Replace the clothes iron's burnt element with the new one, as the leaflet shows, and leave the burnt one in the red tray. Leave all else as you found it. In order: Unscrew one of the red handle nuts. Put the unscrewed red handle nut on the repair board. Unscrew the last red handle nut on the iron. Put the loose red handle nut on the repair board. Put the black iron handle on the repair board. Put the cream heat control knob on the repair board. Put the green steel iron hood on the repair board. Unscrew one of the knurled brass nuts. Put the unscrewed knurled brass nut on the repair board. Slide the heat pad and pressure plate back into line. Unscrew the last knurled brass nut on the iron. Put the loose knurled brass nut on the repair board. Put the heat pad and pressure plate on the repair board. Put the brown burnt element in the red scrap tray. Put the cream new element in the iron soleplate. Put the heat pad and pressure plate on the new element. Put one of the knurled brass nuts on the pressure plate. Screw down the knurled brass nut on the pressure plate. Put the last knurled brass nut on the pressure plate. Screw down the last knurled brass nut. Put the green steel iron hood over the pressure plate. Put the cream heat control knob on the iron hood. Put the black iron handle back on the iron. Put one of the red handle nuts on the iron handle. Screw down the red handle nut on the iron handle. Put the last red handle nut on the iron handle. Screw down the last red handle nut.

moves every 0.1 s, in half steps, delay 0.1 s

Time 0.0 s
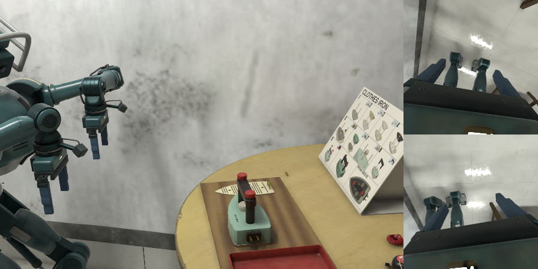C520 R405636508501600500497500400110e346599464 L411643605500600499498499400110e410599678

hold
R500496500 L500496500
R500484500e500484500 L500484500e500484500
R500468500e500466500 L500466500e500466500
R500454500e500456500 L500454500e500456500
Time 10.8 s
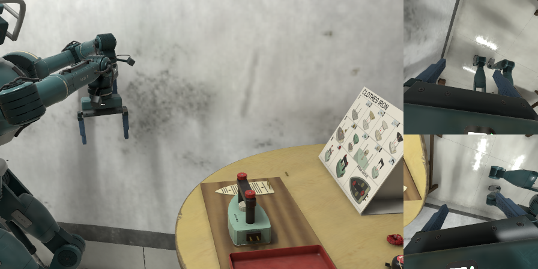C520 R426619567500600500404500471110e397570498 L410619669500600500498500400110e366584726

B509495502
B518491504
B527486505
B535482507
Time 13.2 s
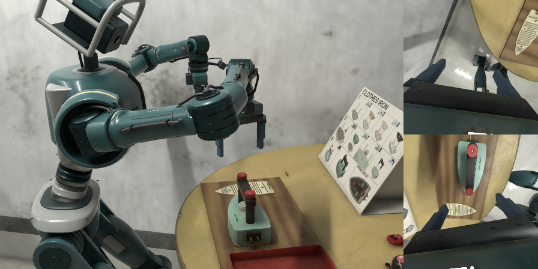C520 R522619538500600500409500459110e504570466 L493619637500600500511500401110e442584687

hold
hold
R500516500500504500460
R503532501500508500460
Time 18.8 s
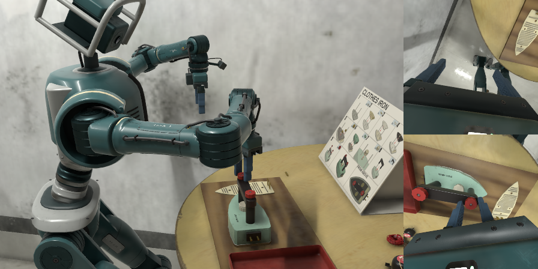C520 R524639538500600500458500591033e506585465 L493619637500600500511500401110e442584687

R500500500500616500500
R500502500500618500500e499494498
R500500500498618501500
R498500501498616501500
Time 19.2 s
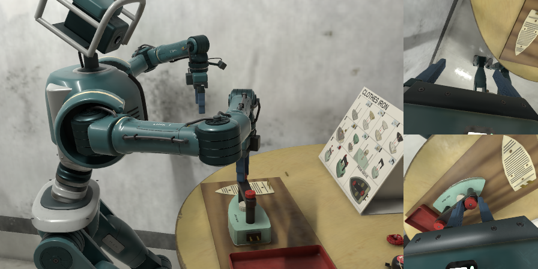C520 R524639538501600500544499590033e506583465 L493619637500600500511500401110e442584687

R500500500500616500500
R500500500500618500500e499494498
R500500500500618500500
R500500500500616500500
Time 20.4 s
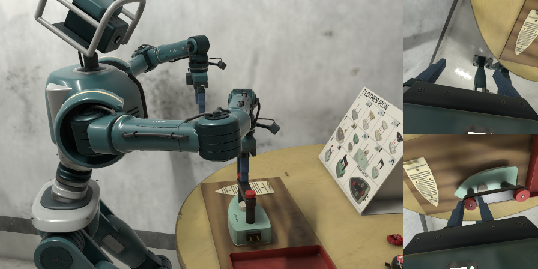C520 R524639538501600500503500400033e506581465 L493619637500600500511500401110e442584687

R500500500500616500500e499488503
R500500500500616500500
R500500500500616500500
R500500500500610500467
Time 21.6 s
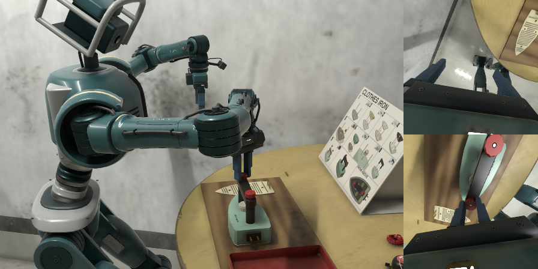C520 R524639538501600500428500430024e505579466 L493619637500600500511500401110e442584687

R500500500500384500500e500502500
R500500500500382500500
R500500500501382502500
R500500500501384502500e500500500
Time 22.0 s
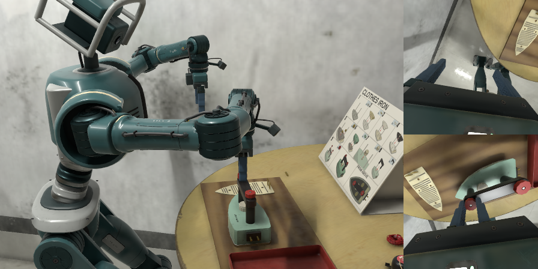C520 R524639539501600500509500400024e506580466 L493619637500600500511500401110e442584687

R499500498500384500500
R499500498502382499500
R499500498501382502500
R499500498500382500500e500500500
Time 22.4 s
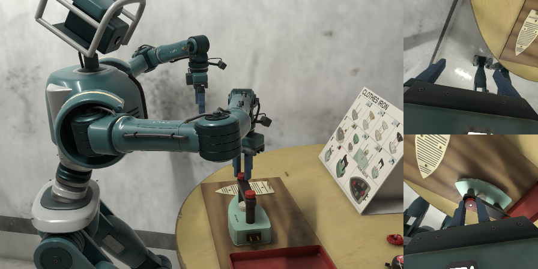C520 R524639539501600500583499444024e506581466 L493619637500600500511500401110e442584687

R501500497500382500500
R501500497500384500500
R501500497500384500500
R501500497500382500500e500502500
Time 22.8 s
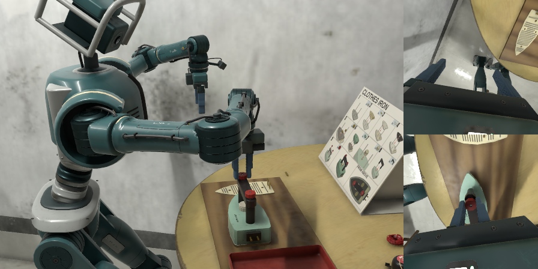C520 R524639539501600500596499529024e506582466 L493619637500600500511500401110e442584687

R502500499500382500500
R502500499500382500500
R502500499500384500500e500502500
R502500499500384500500
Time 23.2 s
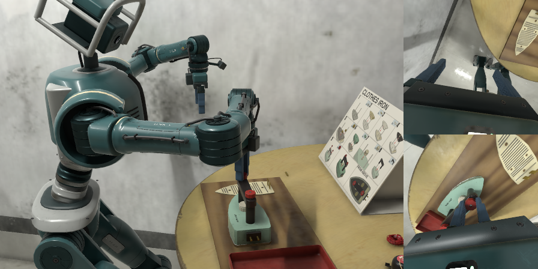C520 R524639539501600500538500593024e506584466 L493619637500600500511500401110e442584687

R502500499502382499500
R502498499503382501500e498498496
R503500501501382502500
R503500501502392499500
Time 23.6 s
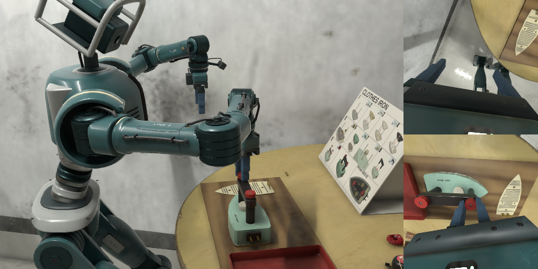C520 R524639538501600499452501588024e506584465 L493619637500600500511500401110e442584687

R502500499502432499500
hold
hold
hold
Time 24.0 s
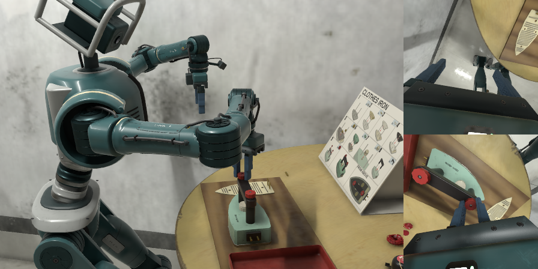C520 R524639538501600500421501561024e506584465 L493619637500600500511500401110e442584687

R501500502500500500510
R501500502500500500509
R500500500
hold
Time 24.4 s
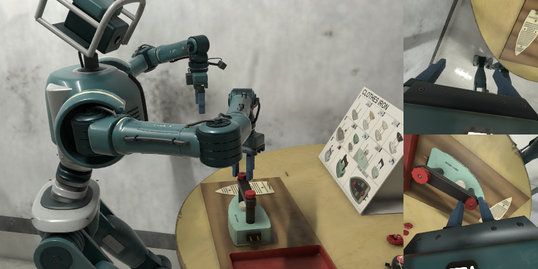C520 R524639539501600499421501561033e506584466 L493619637500600500511500401110e442584687

R500500500501526502500
R500500500501574502500
R500500500500606500500e499494498
R500500500499616498500
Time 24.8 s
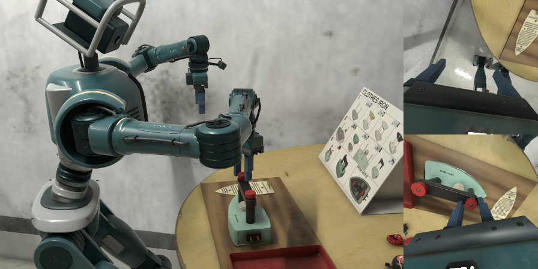C520 R524639538500600500448500585033e506585465 L493619637500600500511500401110e442584687

R500500500500618500500
R498500501500618500500e499492498
R500500500498616501500
R500500500498616501500
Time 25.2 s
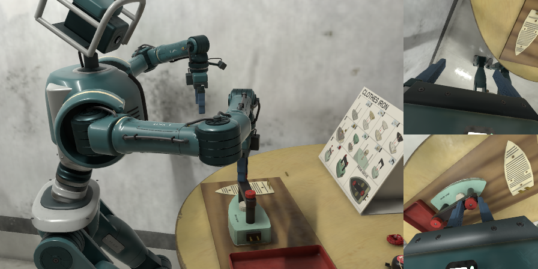C520 R524639538501600500533500594033e506583465 L493619637500600500511500401110e442584687

R500500500500618500500
R500500500500618500500e499494498
R500500500500618500500
R500500500500616500500
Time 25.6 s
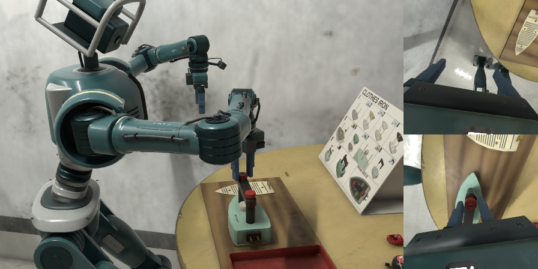C520 R524639538501600500594499534033e506583465 L493619637500600500511500401110e442584687

R500500500500616500500e499494498
R500500500501618502500
R498498501501618502500
R500500500498618501500e500494500
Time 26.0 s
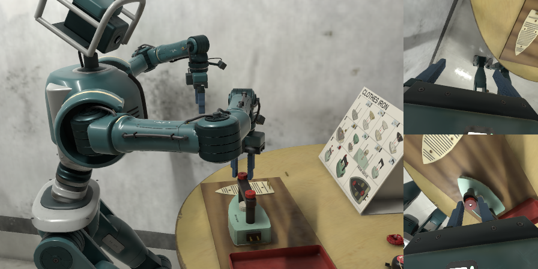C520 R524639539501600500586500448033e506582465 L493619637500600500511500401110e442584687

R500500500498616501500
R500500500500616500500
R500500500500618500500e498492496
R500500500500618500500
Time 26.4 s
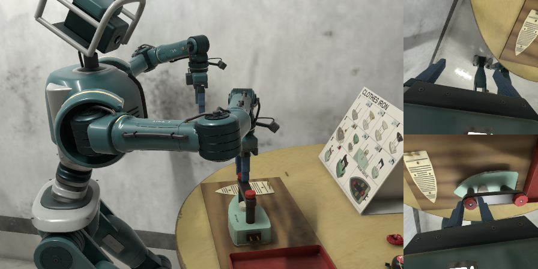C520 R524639538501600500514500401033e506581465 L493619637500600500511500401110e442584687

R500500500500616500500
R500500500500616500500e499496498
R500500500500618500500
R500500500500618500500e499488503
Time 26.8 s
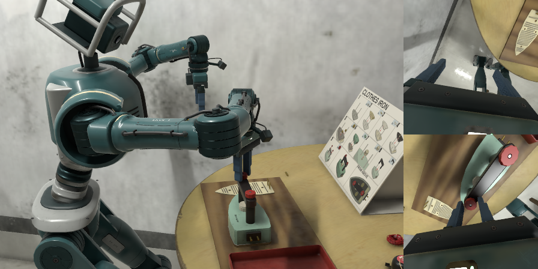C520 R524639538501600500432501426033e505580465 L493619637500600500511500401110e442584687

R500500500500590500467
R500500500500544500500
hold
hold
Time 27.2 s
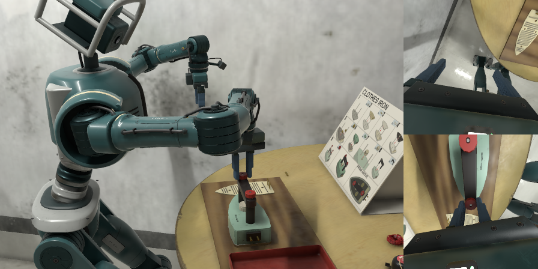C520 R524639538501600500404501471026e505578466 L493619637500600500511500401110e442584687

R500500500500472500500
R500500500500426500500
R500500500500394500500
R500500500500384500500e501504502
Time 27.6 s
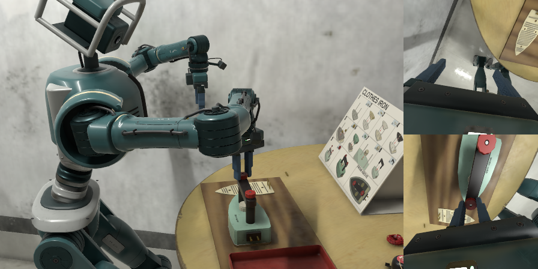C520 R524639538501600500421501439025e505579466 L493619637500600500511500401110e442584687

R500500500500382500500
R500500500500382500500
R500500500500384500500e501504502
R500500500500384500500
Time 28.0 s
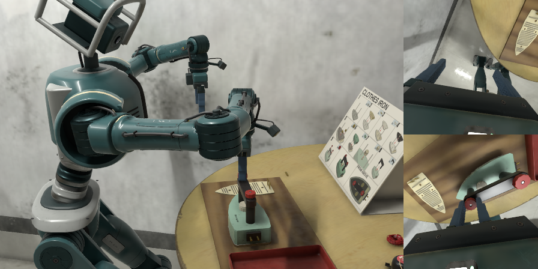C520 R524639539501600500498500400025e506580466 L493619637500600500511500401110e442584687

R499500498500382500500
R499500498500382500500e500502500
R499500498500382500500
R499500498500384500500
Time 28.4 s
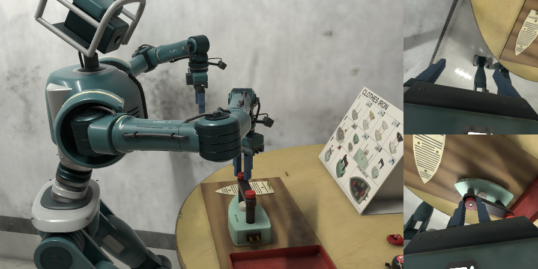C520 R524638539501600500576499435025e506581466 L493619637500600500511500401110e442584687

R499500498500384500500e500502500
R499500498500382500500
R499500498500382500500
R499500498500384500500e500504500
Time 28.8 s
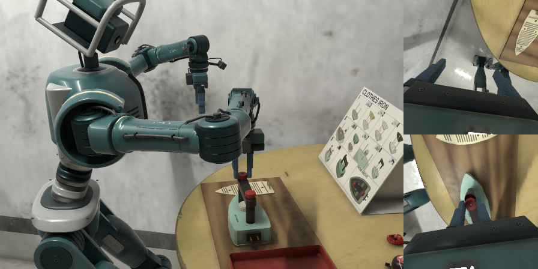C520 R524638539501600500598499518025e506582466 L493619637500600500511500401110e442584687

R501500497500384500500
R502500499500382500500
R502500499500382500500e500498500
R502500499500382500500
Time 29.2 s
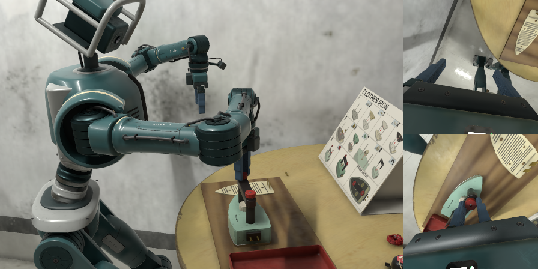C520 R524638539501600500548500588025e506584466 L493619637500600500511500401110e442584687

R502500499500382500500
R502500499500382500500
R502500499502384499500e498500496
R500500500502384499500
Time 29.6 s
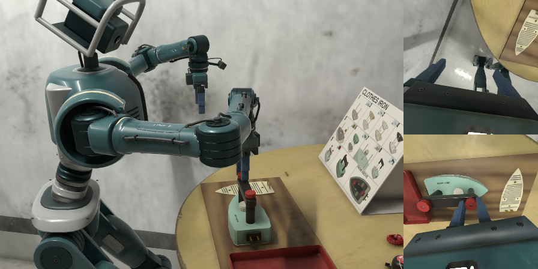C520 R524638538501600500462501593025e506584466 L493619637500600500511500401110e442584687

R500500500500408500500
R500500500500456500500
hold
hold
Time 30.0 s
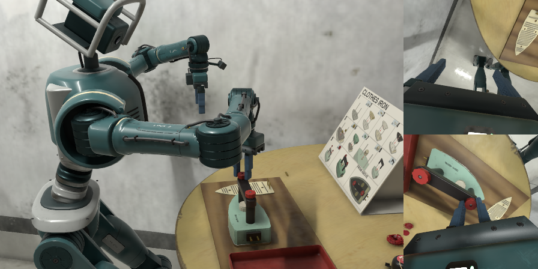C520 R524638538501600500421501561025e506584465 L493619637500600500511500401110e442584687

R500500500500500500510
R500500500500500500508
hold
hold
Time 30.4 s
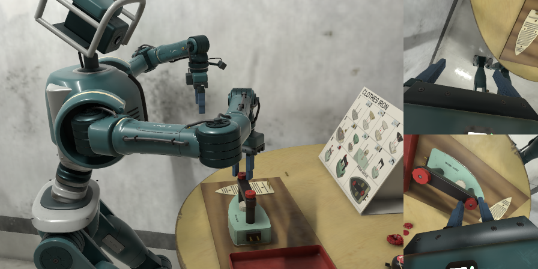C520 R524638538501600500421501561033e506584465 L493619637500600500511500401110e442584687

R500500500500508500500
R500500500500548500500
R500500500500592500500e499492498
R500500500500614500500
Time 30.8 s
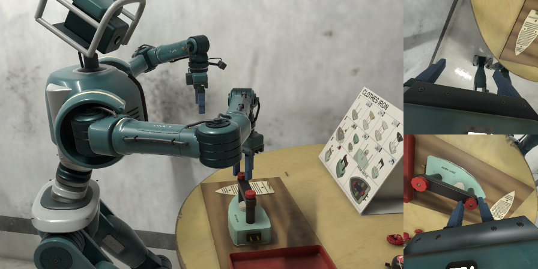C520 R524638538501600500439501579033e506585465 L493619637500600500511500401110e442584687

R500500500500618500500
R500502500501618502500
R500500500500618500500e499492498
R500500500498616501500
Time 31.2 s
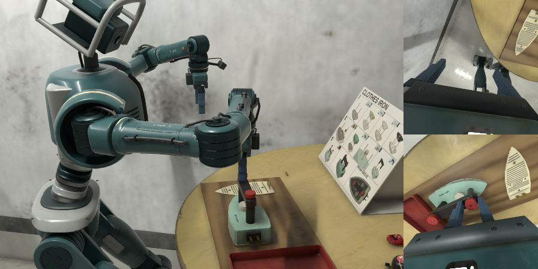C520 R524639538501600500523499597033e506584465 L493619637500600500511500401110e442584687

R500500500498616501500
R500500500500618500500
R500500500500618500500e499494498
R500500500500616500500
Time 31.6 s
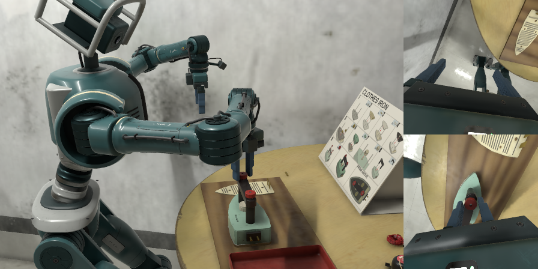C520 R524638538501600500590499544033e506583465 L493619637500600500511500401110e442584687

R500500500500616500500
R500500500500618500500e499494498
R500500500501618502500
R500500500501618502500
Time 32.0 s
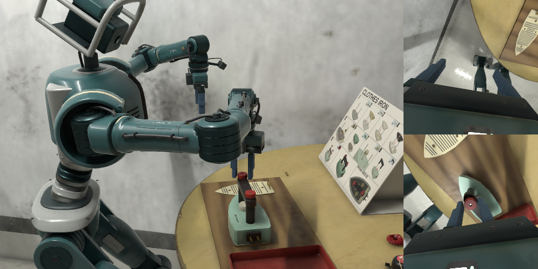C520 R524638538501600500591499458033e506582465 L493619637500600500511500401110e442584687

R500500500498616501500e500494500
R500500500498616501500
R500500500500618500500
R500500500500618500500e499494498
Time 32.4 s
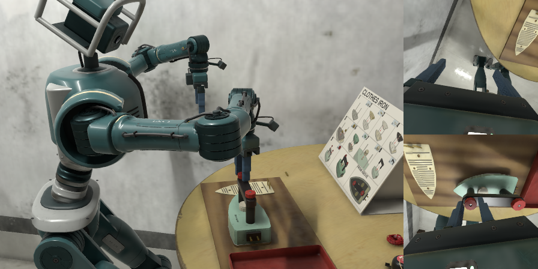C520 R524639538500600500525500403033e506581466 L493619637500600500511500401110e442584687

R500500500500618500500
R501500502500616500500e499488503
R500500500500616500500
R500498500500618500500
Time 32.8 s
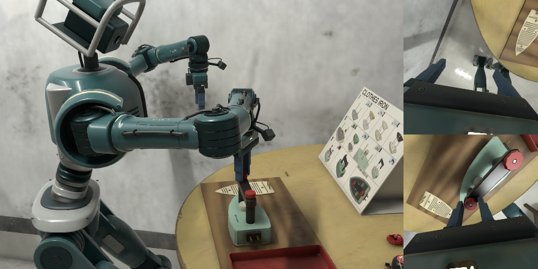C520 R524639539501600500441500419033e505579466 L493619637500600500511500401110e442584688

R500498500500610500467
R500500500500568500500
hold
hold
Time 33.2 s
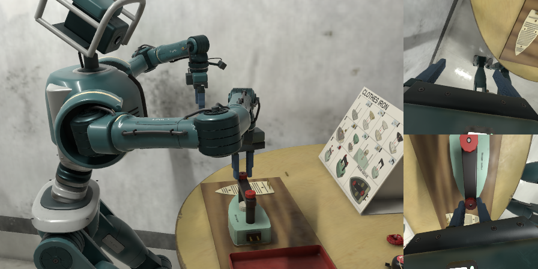C520 R524638538501600500405501470026e505579466 L493619637500600500511500401110e442584687

R500500500500492500500
R500500500500452500500e500498500
R500500500500406500500
R500500500500386500500
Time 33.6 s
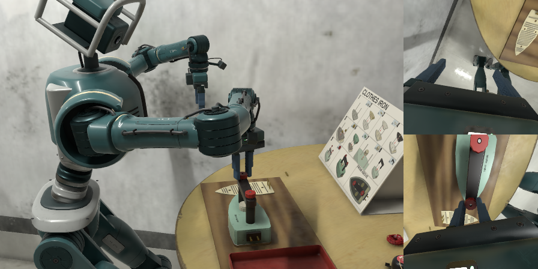C520 R524638538501600500415501447026e505579466 L493619637500600500511500401110e442584687

R500500500500384500500e501504502
R500500500500384500500
R500500500500382500500
R500500500500382500500e500500500
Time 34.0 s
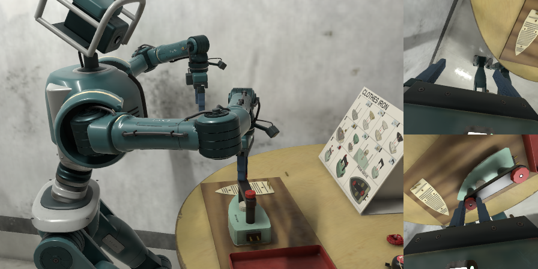C520 R524638539501600500486500401026e506580466 L493619637500600500511500401110e442584687

R500500500500382500500
R500500500500384500500
R500500500500384500500
R500500500500382500500e500500500
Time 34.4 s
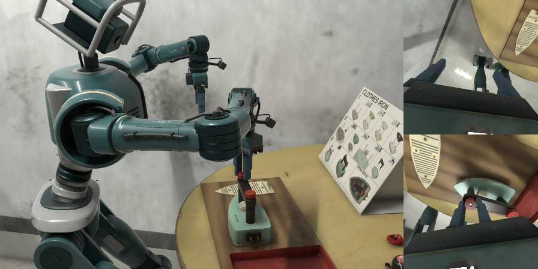C520 R524638539501600500568499427026e506581466 L493619637500600500511500401110e442584687

R500500500500382500500
R500500500500382500500
R500500500501382502500
R500500500501384502500e500502500
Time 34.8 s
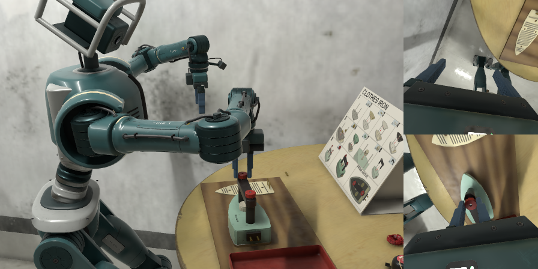C520 R524638539501600499600499507026e506582466 L493619637500600500511500401110e442584687

R500500500501384502500
R500500500500382500500
R500500500500382500500e500502500
R500500500501382502500
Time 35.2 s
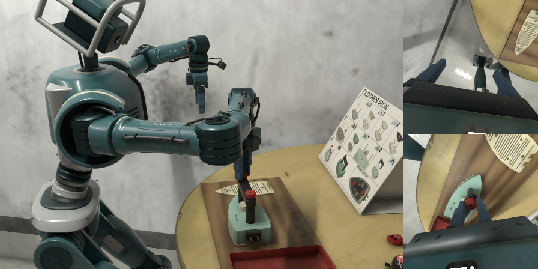C520 R524638539501600500558500582026e506583466 L493619637500600500511500401110e442584687

R500500500500382500500
R500500500500384500500e500500500
R500500500500384500500
R500500500502382499500
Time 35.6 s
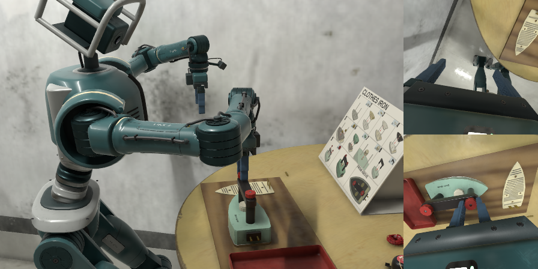C520 R524638539501600500473501596026e506584466 L493619637500600500511500401110e442584687

R500500500501390502500
R500500500500432500500e500498500
R500500500500476500500
hold
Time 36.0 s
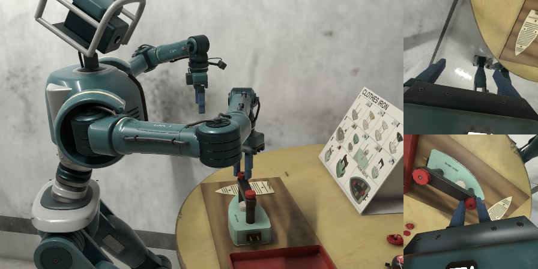C520 R524638538501600500421501562026e506584466 L493619637500600500511500401110e442584687

hold
R500500500500500500510
R500500500500500500507
hold
hold
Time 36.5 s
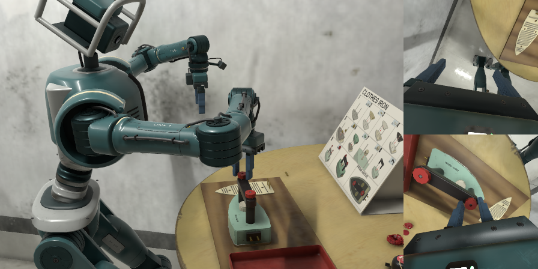C520 R524638538501600499421501561033e506584466 L493619637500600500511500401110e442584687

R500500500500508500500
R500500500500550500500
R500500500500594500500
R500500500500612500500e499494498
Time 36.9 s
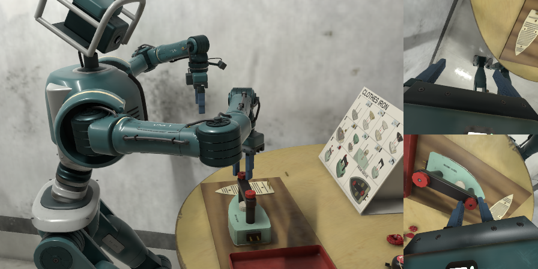C520 R524638539501600500432501573033e506584466 L493619637500600500511500401110e442584687

R500500500500616500500
R500500500500618500500
R500502500500618500500e499494498
R500500500500618500500
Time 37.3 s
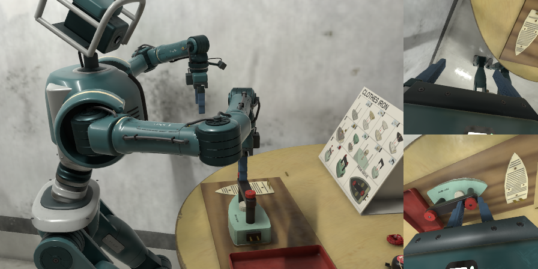C520 R524638539501600500512500599033e506584465 L493619637500600500511500401110e442584687

R500500500500616500500
R500500500500616500500
R500500500499618503500e500494500
R500500500499618503500
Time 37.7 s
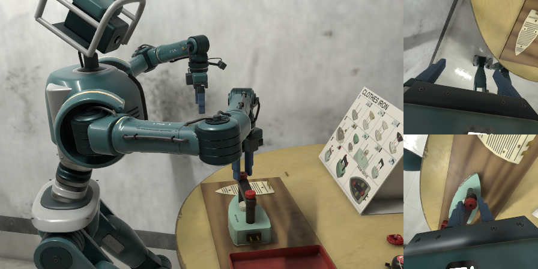C520 R524638539501600500584499554033e506583465 L493619637500600500511500401110e442584687

R500500500500616500500
R500500500500616500500e499496498
R500500500500618500500
R500500500498618501500
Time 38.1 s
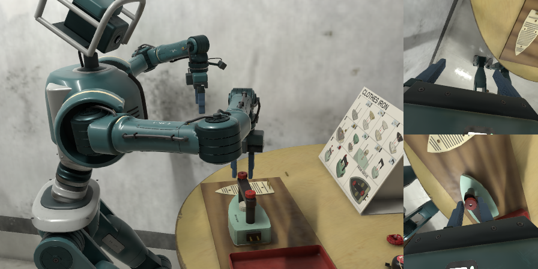C520 R524638538500600500595500469033e506582465 L493619637500600500511500401110e442583688

R500500500498616501500e500490504
R500500500500618500500
R500500500500618500500
R500500500500618500500
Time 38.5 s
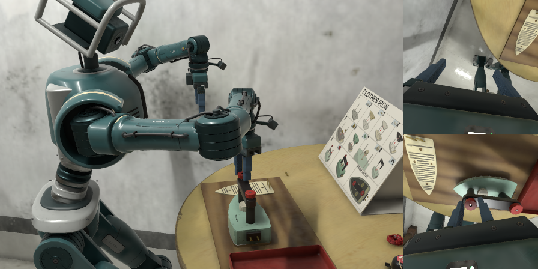C520 R524638538501600500536500407033e506580466 L493619637500600500511500401110e442584687

R500500500500616500500e499492498
R500500500500616500500
R500500500500616500500
R500500500500618500500e499490503
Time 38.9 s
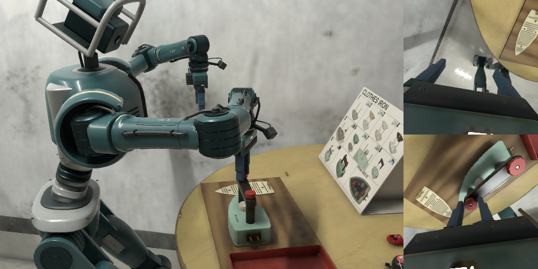C520 R524638538501600500450500413033e505579466 L493619637500600500511500401110e442584687

R500500500500610500467
R500500500500568500500
hold
R500500500
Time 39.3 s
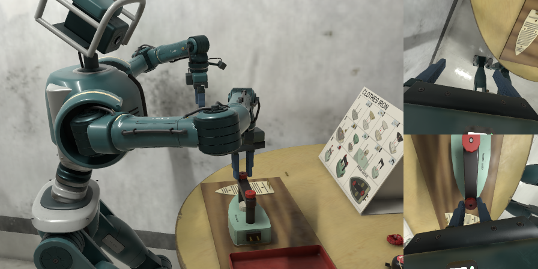C520 R524638538501600500405501469026e505578466 L493619637500600500511500401110e442584687

R500500500500492500500
R500500500500452500500
R500500500500406500500
R500500500500386500500e501502502
